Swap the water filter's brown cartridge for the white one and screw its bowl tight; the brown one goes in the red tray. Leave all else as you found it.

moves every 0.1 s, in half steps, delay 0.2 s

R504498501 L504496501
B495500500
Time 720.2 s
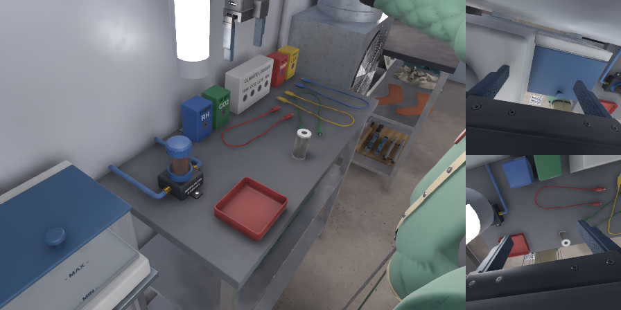C539 R509577440500600500558500581110e609550512 L400575327500600500558500581110e450537212

B483500500
L506494498 B467500500
B454500500
B447500499
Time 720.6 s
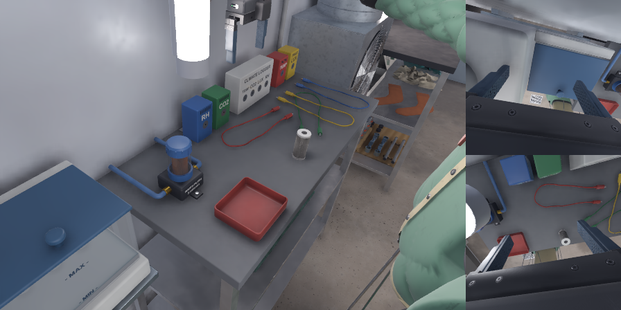C539 R511578439501600500558500581110e612550510 L401576326501600500558500581110e452536210

B446500499
B453500500
R490506508 B467500500
B483500500
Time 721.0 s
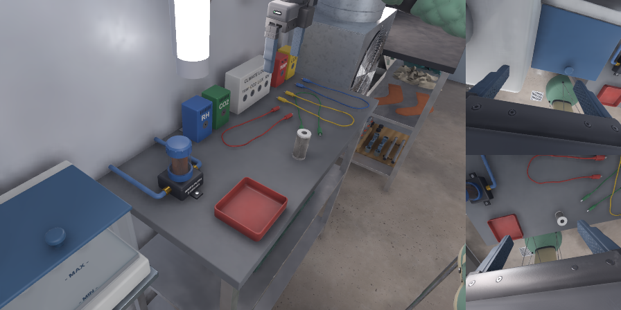C539 R530576425500600501558500581110e629550498 L420574313500600500558500581110e469536197

hold
hold
hold
hold
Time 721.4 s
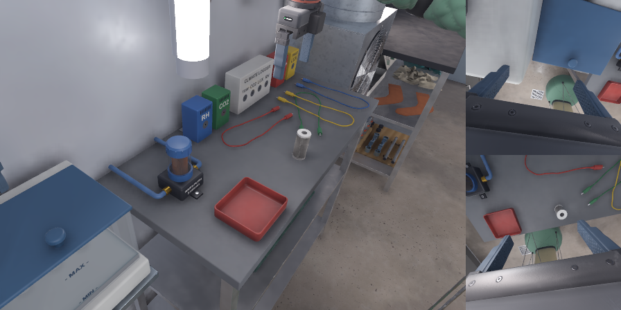C539 R535578421501600500558500581110e635551493 L425576309501600500558500581110e475537194

hold
hold
hold
hold
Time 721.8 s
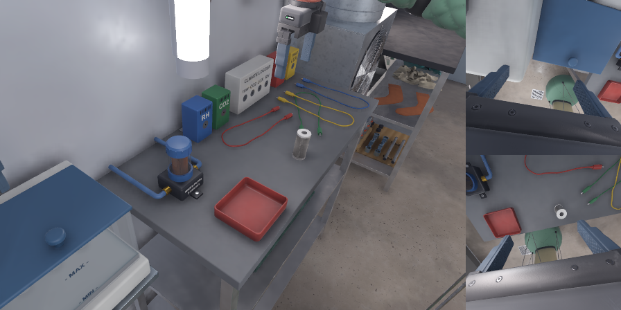C539 R536577421500600500558500581110e636550493 L426575308500600500558500581110e476536193

R503498501 L509498514500514500500
L522494526500532500500
L535494547500560500500
L547496569500584500500e472494554
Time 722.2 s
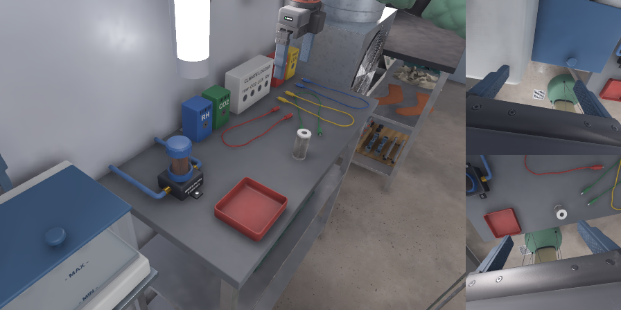C539 R536578421500600500558500581110e636550493 L426576310500600500561500579110e476537194

R503498501 L554500583500600500500e466492573
L556500589500604500500e466494575
L556504589500606500500e467500577
L556504589500608500500e468496581
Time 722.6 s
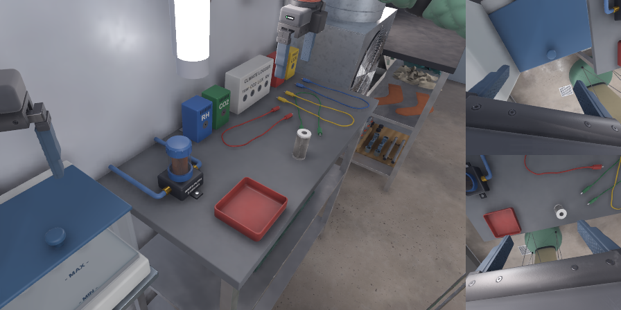C539 R536577421500600500558500581110e636550493 L436576325500600500597500526110e471535203

L554506585500608500500e470500584
L557510586502610499500e472502586
L557514586502610499500
L555516587500608500500
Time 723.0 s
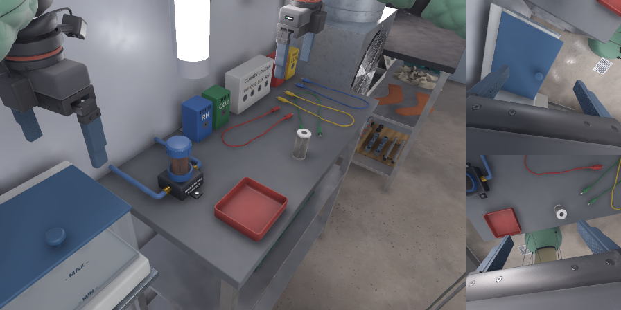C539 R536577421500600500558500581110e635550493 L446577344500600499586499449110e465534217

L555522587500610500500e477516599
L554526583500608500500e481516593
L554528583502610499500e484518596
L550532580502606499500e487522593
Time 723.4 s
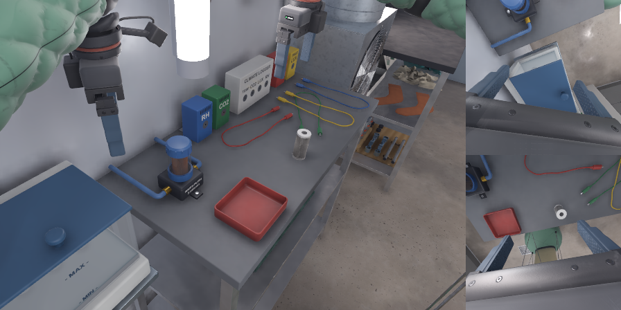C539 R536577421500600500558500581110e635550493 L457582362500600499524499403110e460536234

L549538576502608499500e490524590
L545542571500606500500e493528585
L540550562500604500500e496530582
L535550554502594499500e499530570
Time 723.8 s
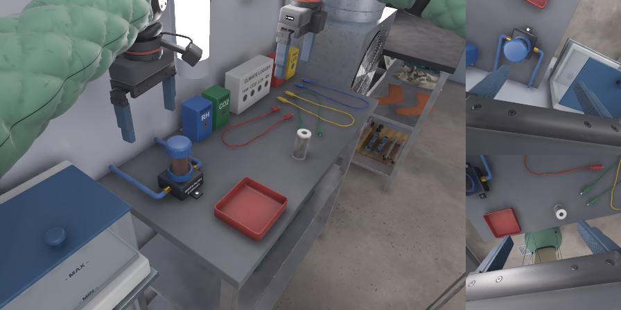C539 R536577421500600500558500581110e635550493 L467590379500600499448500415110e457539251

L527542537502572499500
L516528522502548499500
L507512508502524499500
hold
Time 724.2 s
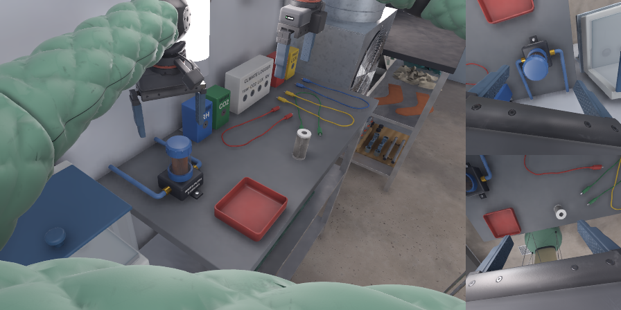C539 R536577421500600500558500581110e635550493 L473600390500600499409500459110e457543264

L501496497501500502500
hold
hold
hold
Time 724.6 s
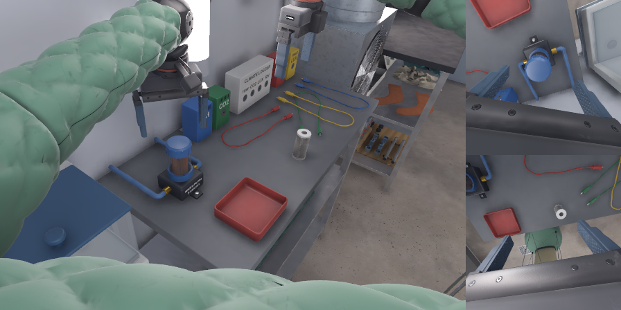C539 R536577421500600500558500581110e636550493 L474601390500600499406500466110e457545265

hold
L502496495
L502494495
hold
L501496497
hold
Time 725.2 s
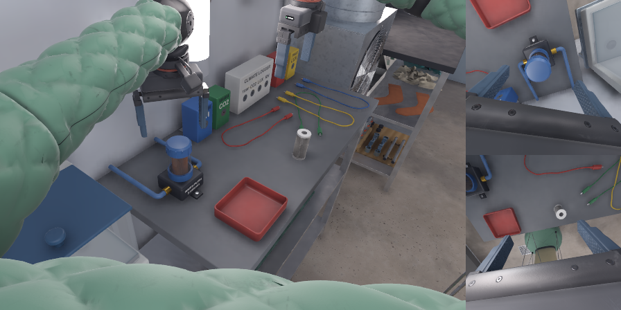C539 R536577421500600500558500581110e636550493 L474601390500600499406499465110e457545265

hold
L503506501500500500497
L506518504500500500488
L507536508
L506548511500500500480
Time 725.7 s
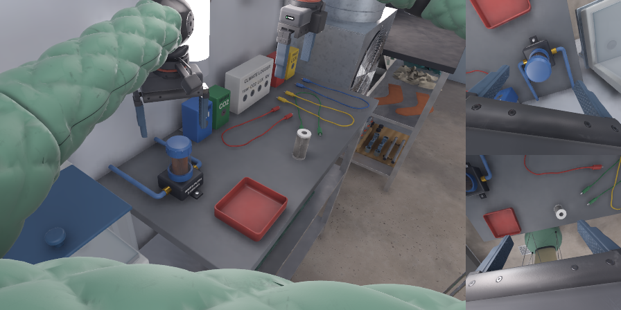C539 R536577421500600500558500581110e636550493 L474602390500600499406500465110e457545265

L505556509
L506554504500500500493e501530516
L504550501e501524516
L504542499
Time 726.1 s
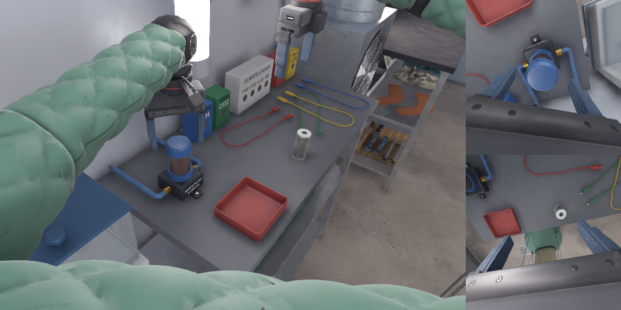C539 R536577421500600500558500581110e635550493 L475613393500600499406500465082e457550268

L501530497
L499512498502500499462
L501506497
L501502497
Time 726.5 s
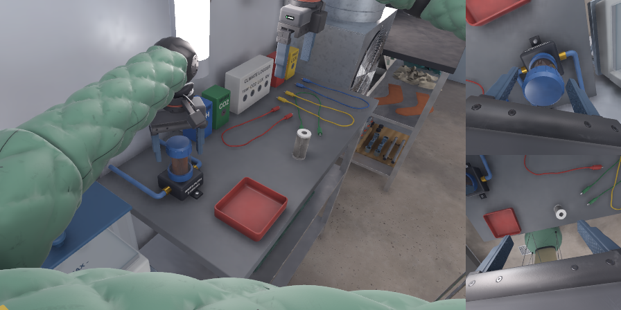C539 R536577421500600500558500581110e635550493 L475621393500600499406500465072e457554269

L501502497
hold
hold
L501496497500456500500
L501490497500412500500e501506510
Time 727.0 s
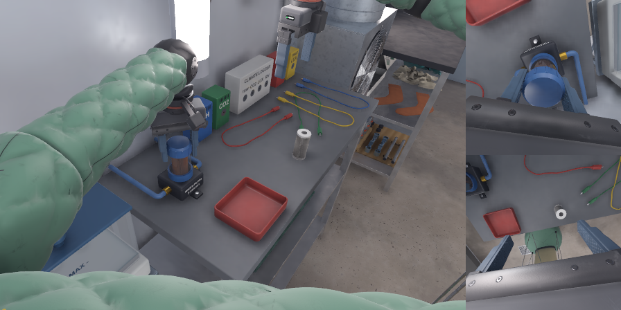C539 R536577421500600500558500581110e635550493 L475621393500600500406500465055e457554268

L501490497500390500500e501504510
L501490497498388501500e501506508
L501490497498384501500e501510508
L501490497498388501500e501510508
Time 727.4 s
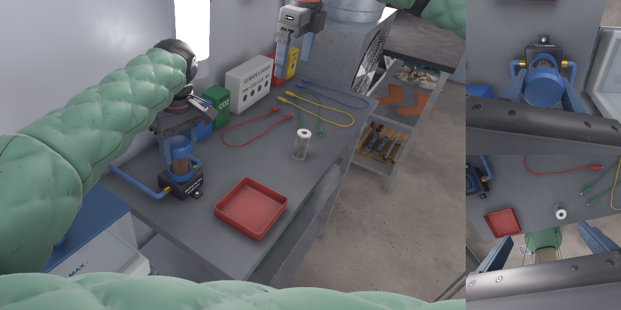C539 R536577421500600500558500581110e635550493 L475621393500600500427500432055e457555268

L501490497498386501500e501510510
L501490497498388501500e501510510
L501490497498388501500e501504515
L501490497498388501500e501504515
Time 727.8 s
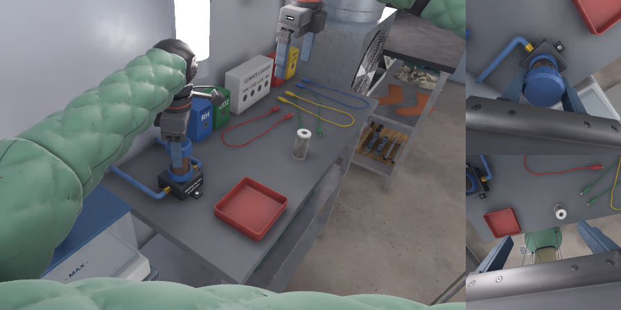C539 R536577421500600500558500581110e636550493 L475621393501600500510500401055e457556268

L501490497498388501500
L501490497498386501500
L501490497498386501500e501512510
L502490499500388500500e501508510
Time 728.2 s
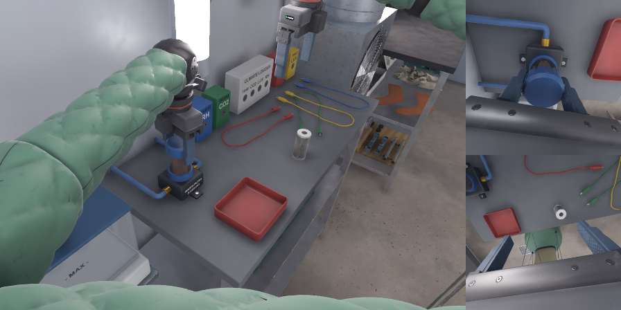C539 R536577421500600500558500581110e635550493 L475621393500600500573500431055e457557267

L502490499500388500500e501508510
L502490499500388500500e501510510
L501490497500388500500e501510510
L499490498500388500500e501510510
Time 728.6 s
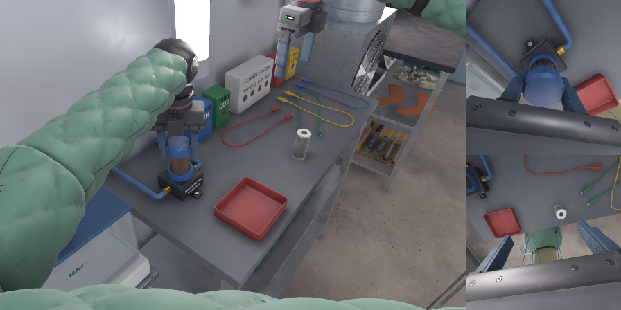C539 R536577421500600500558500581110e636550493 L475621393500600500599500516055e457558268

L499490498500388500500e501510510
L499490498500386500500e501510510
L499490498500388500500e502512512
L499490498500386500500e501510510
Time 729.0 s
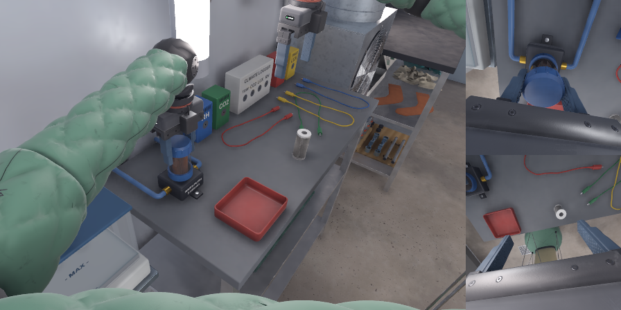C539 R536577421500600500558500581110e636550493 L476621393500600500555500583055e457560268

L499490498500388500500
L499490498500402500500
L499490498500442500500
hold
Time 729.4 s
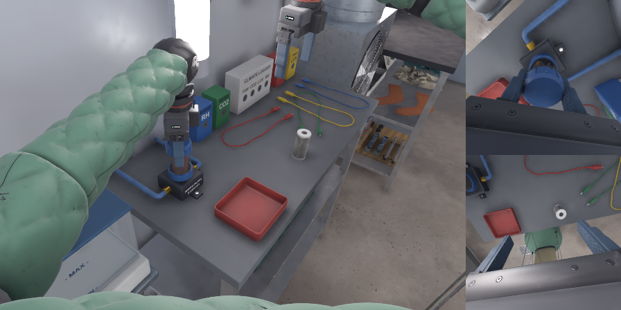C539 R536577421500600500558500581110e636550493 L476621393500600500478500598055e457561268

hold
L499490498500500500521
hold
hold
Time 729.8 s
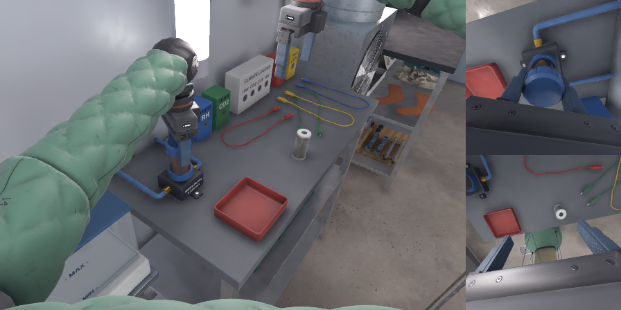C539 R536577421500600500558500581110e636550493 L476621393500600500454500589055e457563268

hold
L501500497500502500500
L501500497500532500500
L501500497500574500500e500494513
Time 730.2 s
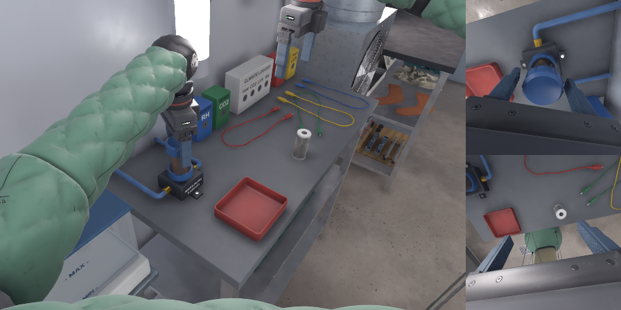C539 R536577421500600500558500581110e636550493 L475619393500600500454500589076e457562268

L501498497500604500500
L501498497500612500500
L503498497500612500500e501502510
L501498497500612500500
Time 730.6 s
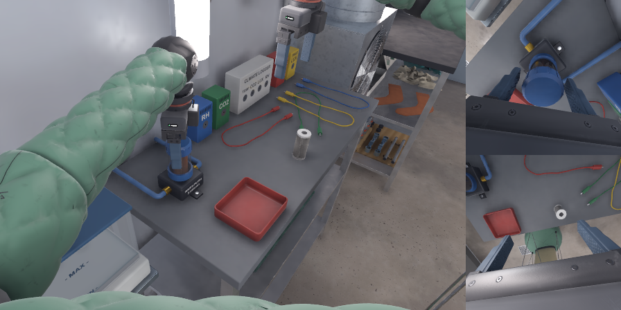C539 R536577421500600500558500581110e635550493 L475620393500600500507500600076e457561268

L501498497500612500500e500492513
L501500497500612500500
L502498499500612500500
L502498499500612500500e501500508
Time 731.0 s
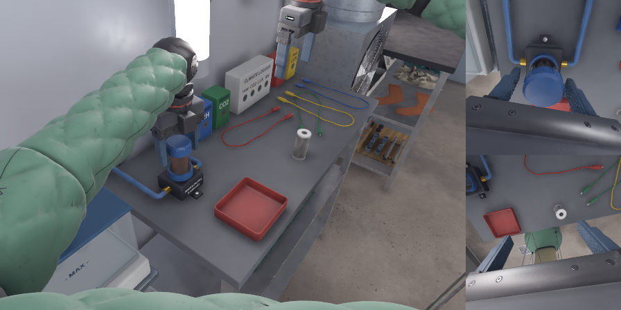C539 R536578421500600500558500581110e636550493 L475620393500600500578500563076e457559268

L501498497500612500500
L501498497500614500500
L501500497500612500500e501498515
L501498497500612500500
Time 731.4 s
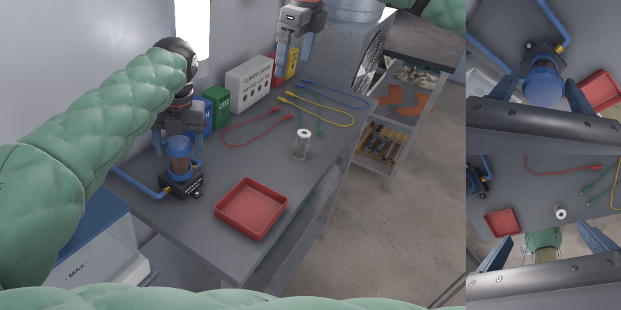C539 R536577421500600500558500581110e635550493 L475620393500600500599500486076e457558268

L499496498500614500500
L501498497500614500500e501500508
L501498497500612500500
L501498497500612500500
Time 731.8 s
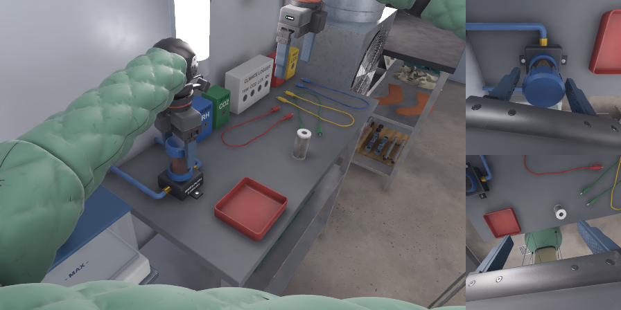C539 R536577421500600500558500581110e635550493 L475621393500600500558500419076e457557268

L502500499500614500500e501500515
L502498499500612500500
L502496499500612500500
L501496497502612499500e501500510
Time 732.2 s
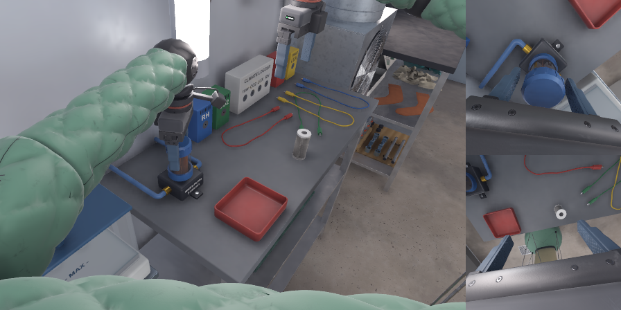C539 R536577421500600500558500581110e636550493 L475621393500600499481499402076e457556268

L501498497502612499500
L501498497500606500468
L501500497500570500500
L499498498500528500500
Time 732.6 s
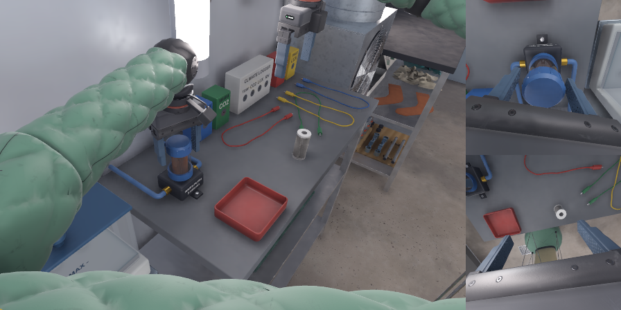C539 R536577421500600500558500581110e636550493 L475621393500600500416500446076e457554268

hold
hold
hold
L501498497500494500500
L501494497500460500500e501502508
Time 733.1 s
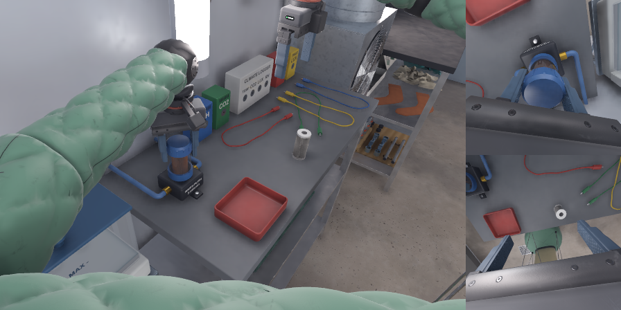C539 R536577421500600500558500581110e636550493 L475621393500600500406500465055e457555268

L501490497500420500500
L501490497500394500500e501504508
L501490497500388500500e501506508
L501490497500390500500e501508508
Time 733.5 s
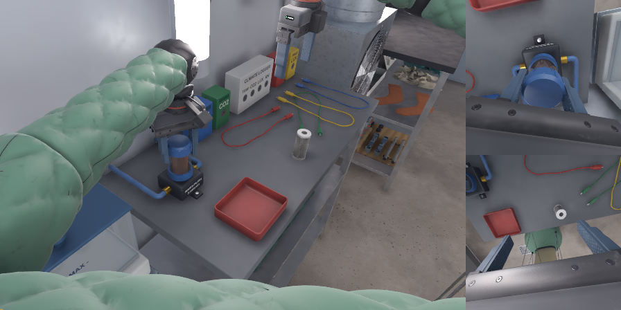C539 R536577421500600500558500581110e636550493 L475621393500600500414500449055e457555268

L501490497500388500500e501508508
L501490497500386500500e501508508
L501490497500388500500e501510510
L501490497500388500500e501512510
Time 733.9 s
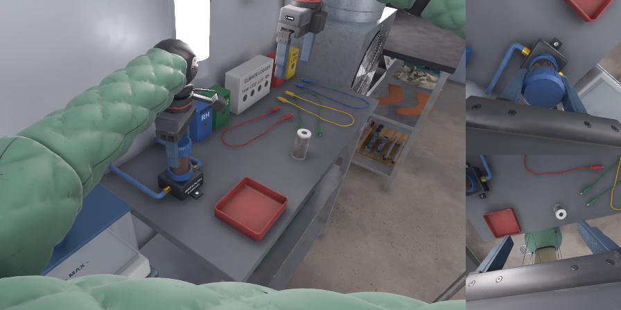C539 R536577421500600500558500581110e636550493 L475621393500600500488500401055e457555268

L501490497500386500500e501510510
L501490497498388501500e501510510
L501490497498386501500e501510510
L501490497500388500500e501508510
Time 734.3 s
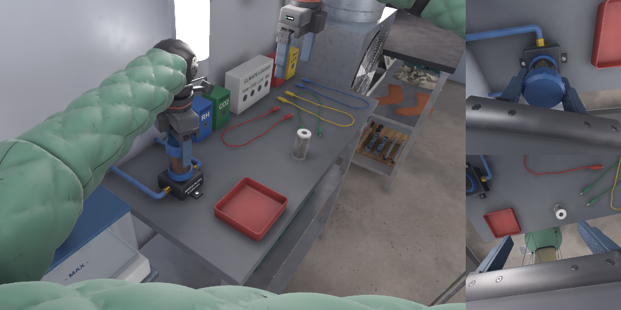C539 R536577421500600500558500581110e636550493 L475621393500600500564500423055e457557268

L501490497500386500500e501506515
L501490497500388500500
L501490497500388500500
L499490498500388500500
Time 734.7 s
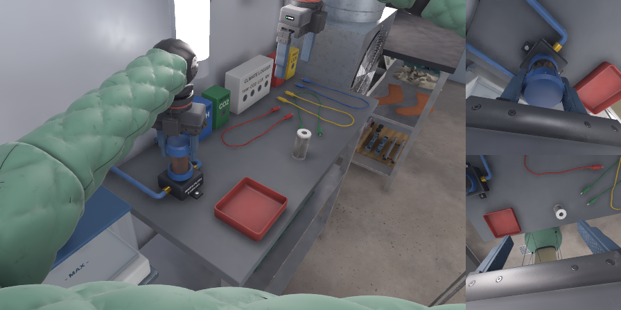C539 R536577421500600500558500581110e636550493 L475621393500600500600500494055e457557268

L499490498500386500500e502508512
L499490498500386500500e502506512
L499490498500388500500e502508512
L499490498500388500500e502512512
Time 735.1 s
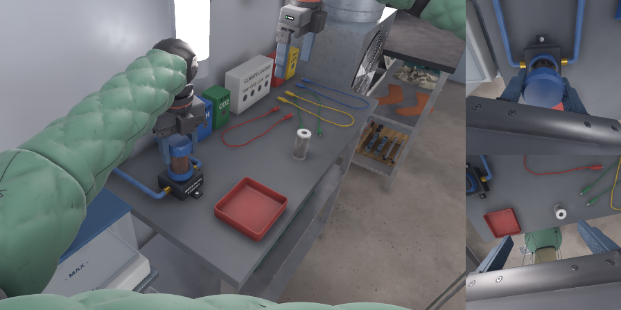C539 R536577421500600500558500581110e636550493 L475621393500600500573500569055e457560268

L499490498498386501500e501512510
L499490498498390501500e501512510
L499490498498402501500e501510510
L499490498500438500500e501506510
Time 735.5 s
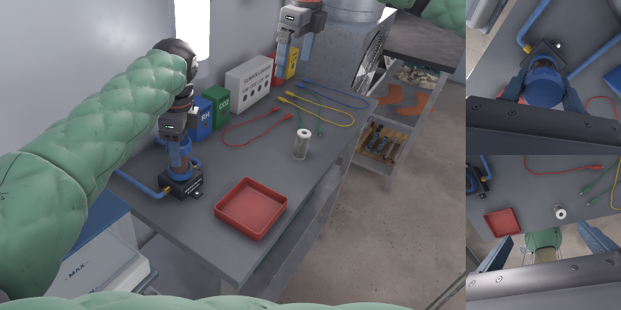C539 R536577421500600500558500581110e636550493 L476621393500600500499500600055e457561268

hold
hold
L499490498500500500521
hold
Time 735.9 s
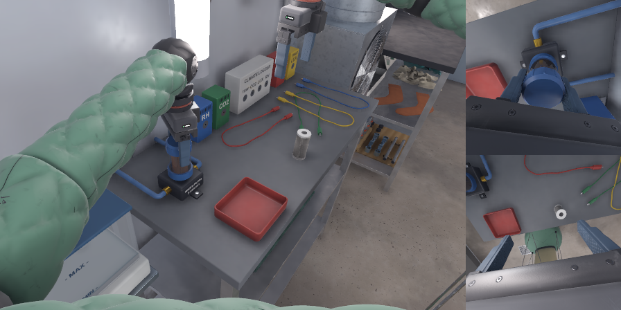C539 R536577421500600500558500581110e636550493 L476621393500600500454500589055e457562267

hold
hold
hold
L501500497498528501500
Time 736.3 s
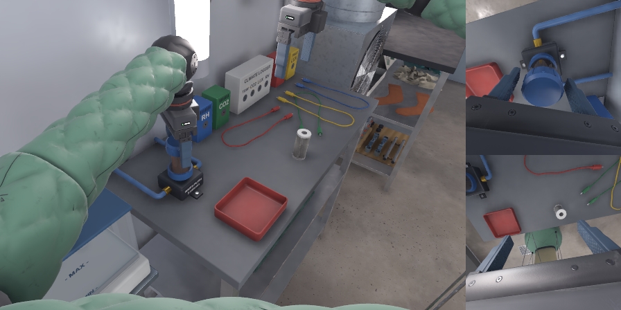C539 R536577421500600500558500581110e636550493 L475619393500600500454500589076e457561268

L501498497500570500500
L501498497500600500500e501500508
L503498497500610500500
L504498499500610500500e500494513
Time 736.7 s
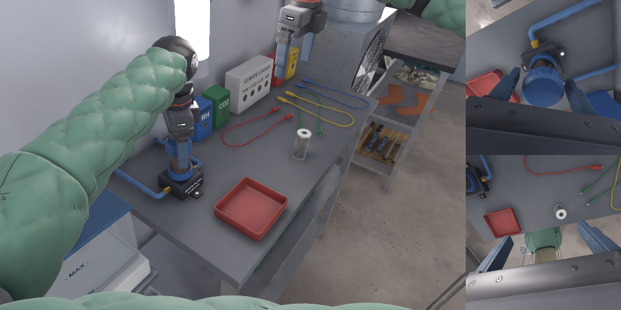C539 R536577421500600500558500581110e636550493 L475620393500600499468501595076e457561268

L501500497500612500500
L499498498500614500500
L501496497499614498500e501498508
L501496497499614498500
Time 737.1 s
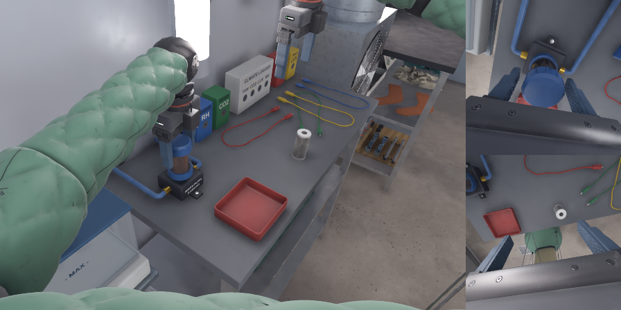C539 R536577421500600500558500581110e636550493 L475620393500600500553500585076e457560268

L502496499500612500500e500494513
L502500499500612500500
L501498497500614500500
L501496497502612499500e501498508
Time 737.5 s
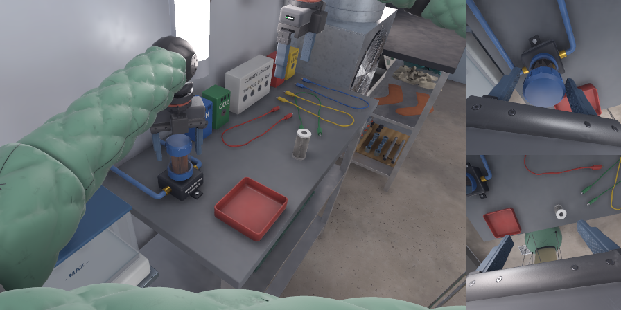C539 R536577421500600500558500581110e636550493 L475620393500600499598500520076e457558268

L501498497502612499500
L499498498500612500500
L501498497500614500500e501496515
L502498499500612500500
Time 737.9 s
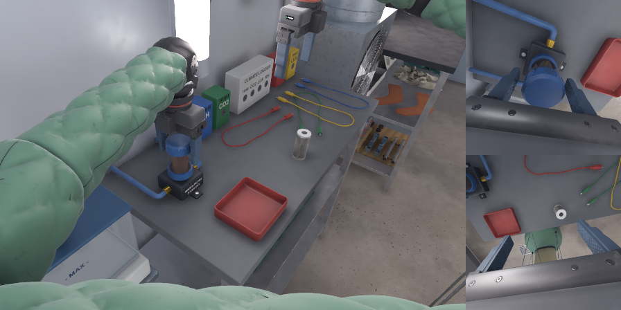C539 R536577421500600500558500581110e636550493 L475620393500600500581500442076e457557268

L501496497500612500500
L501498497500614500500e501502508
L501498497502614499500
L501498497502612499500
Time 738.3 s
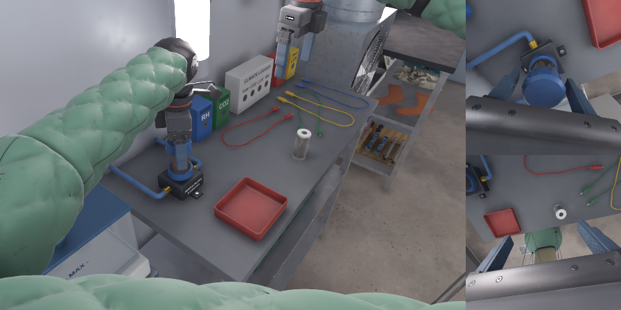C539 R536577421500600500558500581110e635550493 L475621393500600499514499401076e457556268

L501498497500612500500e501502508
L502498499500612500500
L502498499500608500468e501496515
L501500497500572500500
